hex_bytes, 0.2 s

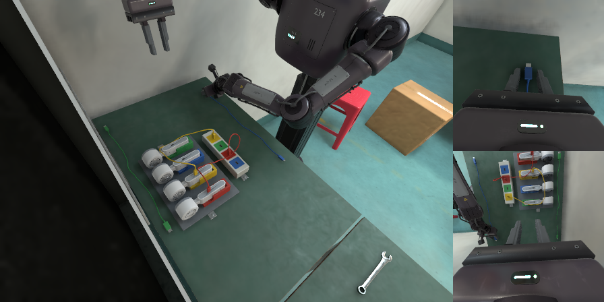R -161 332 607, 14 97 -18, -79 0 -61, 29. L -47 718 931, -45 67 59, 79 0 61, 35. Base. Camera 734, 6 79 61, 100 -7 0

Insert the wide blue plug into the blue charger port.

800800800800800800BCB8007FF8007F480080AFEE800800800
